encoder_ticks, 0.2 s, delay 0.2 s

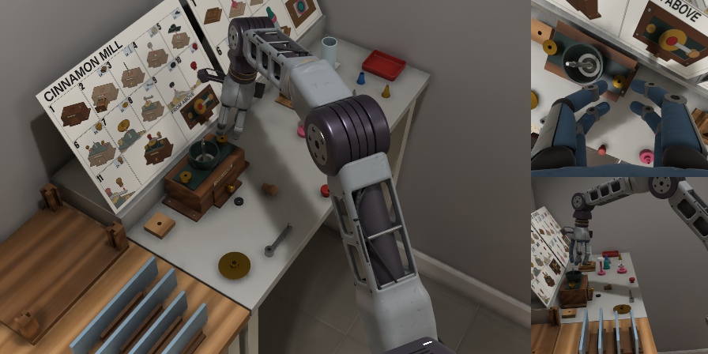R joints 32 36 70 11 68 26, 910 -324 138, 18 10 -98, 47 -88 0, 31, tips 18 -24 147, 18 24 146, -18 24 146, -18 -23 146. Torso joints 314. Camera 252 534 1194, 36 -55 -75, -83 -55 1
2415,2461,2847,2177,2822,2343,31,18,-24,147,18,24,146,-18,24,146,-18,-23,146,314

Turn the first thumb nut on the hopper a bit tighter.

2415,2462,2847,2177,2822,2343,126,18,-71,147,18,73,147,-18,73,147,-18,-74,147,314
